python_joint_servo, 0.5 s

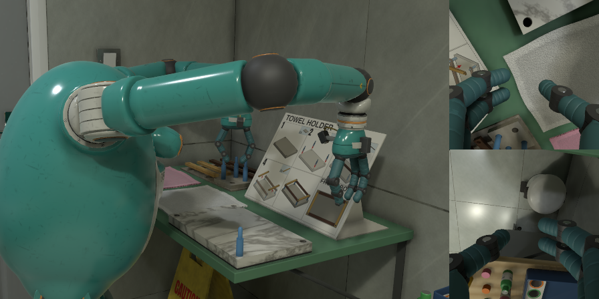R joints 101 64 -86 87 104 -84 13, 518 -242 179, 1 0 -100, 87 50 1, 29, tips 0 -24 145, 12 23 146, -12 23 146. L joints 78 75 -60 118 96 -91 52, 391 246 153, -1 -1 -100, -99 15 1, 30, tips 0 24 145, 12 -22 146, -12 -23 147. Torso joints 483. Base. Camera 22 -1277 507, 21 96 -21, 98 -21 3
right.servo_j([1.759, 1.110, -1.498, 1.516, 1.819, -1.474, 0.233])
right.gripper.move(0.029)
right.move_thumb(0.000, -0.024, 0.145)
right.move_index(0.012, 0.023, 0.146)
right.move_middle(-0.012, 0.023, 0.146)
left.servo_j([1.369, 1.315, -1.056, 2.067, 1.684, -1.593, 0.913])
left.gripper.move(0.030)
left.move_thumb(0.000, 0.024, 0.145)
left.move_index(0.012, -0.022, 0.146)
left.move_middle(-0.012, -0.023, 0.147)
torso.move(0.483)
base.move(0.000, 0.000, 0.000)

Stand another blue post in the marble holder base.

right.servo_j([1.760, 1.111, -1.498, 1.516, 1.819, -1.475, 0.233])
right.gripper.move(0.030)
left.servo_j([1.307, 1.460, -1.043, 1.797, 1.698, -1.589, 0.645])
left.move_index(0.012, -0.023, 0.146)
